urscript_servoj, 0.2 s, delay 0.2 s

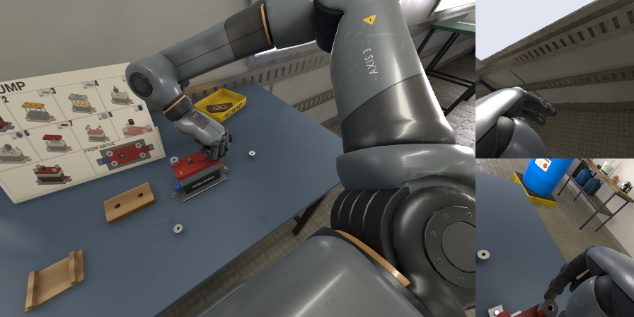R joints 117 57 -116 96 -53 104 10, 429 -158 938, 0 -1 -100, -80 -60 1, 6, tips 15 31 123, 25 61 124, 6 45 63, -14 42 56. L joints -35 59 64 135 61 -101 45, 313 567 1011, 0 1 -100, -70 -71 -1, 96, tips 17 13 122, 29 -106 123, 6 -107 125, -18 -107 121. Torso joints 532. Base. Camera 118 -40 1285, 57 -35 -74, -52 -85 0
servoj([2.0347, 0.9870, -2.0194, 1.6817, -0.9253, 1.8170, 0.1741]) # right
rq_move(239) # right
set_thumb([0.015, 0.031, 0.123]) # right
set_index([0.025, 0.061, 0.124]) # right
set_middle([0.006, 0.045, 0.063]) # right
set_ring([-0.014, 0.042, 0.056]) # right
servoj([-0.6170, 1.0361, 1.1238, 2.3487, 1.0561, -1.7614, 0.7782]) # left
rq_move(0) # left
set_thumb([0.017, 0.013, 0.122]) # left
set_index([0.029, -0.106, 0.123]) # left
set_middle([0.006, -0.107, 0.125]) # left
set_ring([-0.018, -0.107, 0.121]) # left
set_torso([0.532])
set_base([0.000, 0.000, 0.0000])

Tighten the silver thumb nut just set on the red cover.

servoj([1.9585, 1.1569, -2.0692, 1.6508, -0.5903, 1.6042, 0.8150]) # right
rq_move(255) # right
set_thumb([0.022, 0.051, 0.117]) # right
set_index([0.024, 0.043, 0.117]) # right
set_ring([-0.013, 0.043, 0.057]) # right
servoj([-0.6168, 1.0359, 1.1250, 2.3500, 1.0568, -1.7629, 0.7786]) # left
